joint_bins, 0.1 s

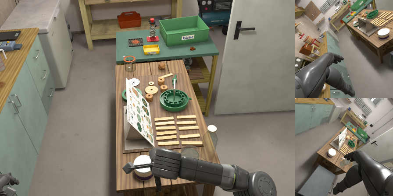R joints 103 25 -61 105 73 -112 71, 431 -66 508, 0 0 -100, 100 0 0, 96, tips 15 -12 123, 21 106 124, 4 106 125, -13 107 122, -28 104 102. L joints 69 70 -22 103 75 -104 21, 422 429 475, 0 0 -100, -100 0 0, 96, tips 15 12 123, 21 -106 124, 4 -106 125, -13 -107 122, -28 -104 102. Torso joints 382. Base. Camera -71 -7 1286, 75 -6 -66, -11 -99 -4

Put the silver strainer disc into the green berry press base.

128 130 129 129 128 128 127 255 128 128 128 128 128 128 128 128 128 128 128 128 128 128 128 129 127 127 129 127 127 129 255 128 128 128 128 128 128 128 128 128 128 128 128 128 128 128 128 128 120 128
